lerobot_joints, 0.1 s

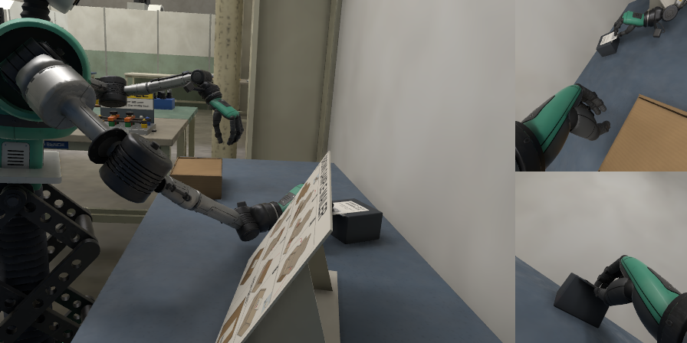R joints 49 50 -77 75 -76 -51 146, 665 -320 879, 91 -5 -41, 42 0 91, 0, tips 15 40 124, 20 53 125, 4 53 126, -13 51 122, -27 50 109. L joints 69 42 -57 92 76 -67 -10, 565 116 973, 1 1 -100, -63 78 0, 20, tips 15 -29 124, 21 -64 125, 4 -65 125, -13 -65 121, -28 -67 110. Torso joints 269. Base. Camera 61 -1146 1232, 43 86 -26, 90 -43 6
{"right_j1.pos": 48.7, "right_j2.pos": 50.4, "right_j3.pos": -77.0, "right_j4.pos": 74.6, "right_j5.pos": -75.7, "right_j6.pos": -51.3, "right_j7.pos": 146.1, "right_grip.pos": 0, "right_thumb_x.pos": 15.0, "right_thumb_y.pos": 40.5, "right_thumb_z.pos": 124.1, "right_index_x.pos": 20.3, "right_index_y.pos": 53.1, "right_index_z.pos": 124.7, "right_middle_x.pos": 3.9, "right_middle_y.pos": 53.2, "right_middle_z.pos": 125.5, "right_ring_x.pos": -12.6, "right_ring_y.pos": 51.1, "right_ring_z.pos": 121.9, "right_little_x.pos": -27.4, "right_little_y.pos": 50.3, "right_little_z.pos": 109.1, "left_j1.pos": 69.0, "left_j2.pos": 42.5, "left_j3.pos": -57.4, "left_j4.pos": 92.5, "left_j5.pos": 76.2, "left_j6.pos": -67.2, "left_j7.pos": -9.8, "left_grip.pos": 21, "left_thumb_x.pos": 15.0, "left_thumb_y.pos": -29.4, "left_thumb_z.pos": 124.3, "left_index_x.pos": 20.7, "left_index_y.pos": -63.9, "left_index_z.pos": 125.3, "left_middle_x.pos": 4.2, "left_middle_y.pos": -64.7, "left_middle_z.pos": 124.9, "left_ring_x.pos": -12.9, "left_ring_y.pos": -64.7, "left_ring_z.pos": 121.5, "left_little_x.pos": -27.9, "left_little_y.pos": -66.9, "left_little_z.pos": 109.7, "t1.pos": 268.7, "forward.pos": 0.0, "left.pos": 0.0, "turn_left.pos": 0.0}

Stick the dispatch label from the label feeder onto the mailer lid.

{"right_j1.pos": 48.9, "right_j2.pos": 51.0, "right_j3.pos": -77.2, "right_j4.pos": 75.5, "right_j5.pos": -75.0, "right_j6.pos": -51.2, "right_j7.pos": 145.7, "right_grip.pos": 0, "right_thumb_x.pos": 16.1, "right_thumb_y.pos": 53.3, "right_thumb_z.pos": 119.6, "right_index_x.pos": 20.1, "right_index_y.pos": 48.3, "right_index_z.pos": 122.9, "right_middle_x.pos": 4.2, "right_middle_y.pos": 48.6, "right_middle_z.pos": 123.5, "right_ring_x.pos": -11.9, "right_ring_y.pos": 47.6, "right_ring_z.pos": 120.5, "right_little_x.pos": -27.4, "right_little_y.pos": 50.2, "right_little_z.pos": 109.1, "left_j1.pos": 69.0, "left_j2.pos": 42.4, "left_j3.pos": -57.5, "left_j4.pos": 92.4, "left_j5.pos": 76.2, "left_j6.pos": -67.2, "left_j7.pos": -9.8, "left_grip.pos": 21, "left_thumb_x.pos": 15.1, "left_thumb_y.pos": -29.1, "left_thumb_z.pos": 124.3, "left_index_x.pos": 20.7, "left_index_y.pos": -64.1, "left_index_z.pos": 125.3, "left_middle_x.pos": 4.2, "left_middle_y.pos": -64.8, "left_middle_z.pos": 124.9, "left_ring_x.pos": -12.9, "left_ring_y.pos": -65.4, "left_ring_z.pos": 121.5, "left_little_x.pos": -27.8, "left_little_y.pos": -66.8, "left_little_z.pos": 109.7, "t1.pos": 268.8, "forward.pos": 0.1, "left.pos": -0.1, "turn_left.pos": 0.0}
